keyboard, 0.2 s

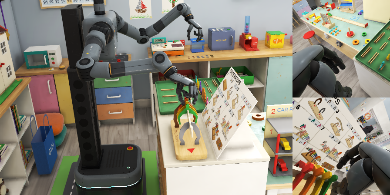R 151 610 1320, 6 95 -30, 93 -16 -32, 17, tips 17 23 123, 26 70 125, 6 44 75, -13 40 66. L 295 559 2235, -22 95 -24, -92 -12 36, 42, tips 17 -17 124, 26 -76 125, 6 -76 124, -13 -40 66. Base. Camera 814, -2 40 92, 100 6 0

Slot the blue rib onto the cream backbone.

R> d10 r25 w18 k1 q5 z5 L> x1
